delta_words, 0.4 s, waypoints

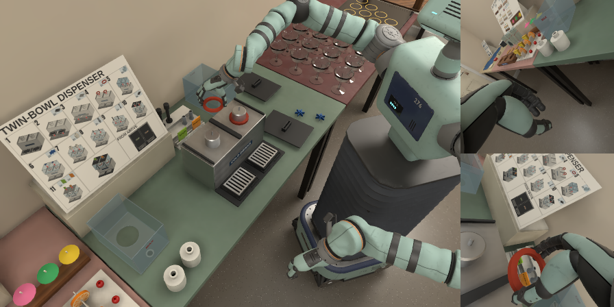R -54 761 824, 0 100 0, -99 0 14, 65, tips 13 -1 105, 20 76 105, 5 77 105. L 193 885 299, 0 100 -1, 94 0 34, 15, tips 13 -25 105, 18 -53 105, 4 -53 105. Base. Camera 1807, 1 78 62, 100 -1 0

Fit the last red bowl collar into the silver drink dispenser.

R left 3 down 16 near 94 tipaway 0 close 15t501514501i499492501m500494500 L near 1 close 1i500500500m500500500 B500500500
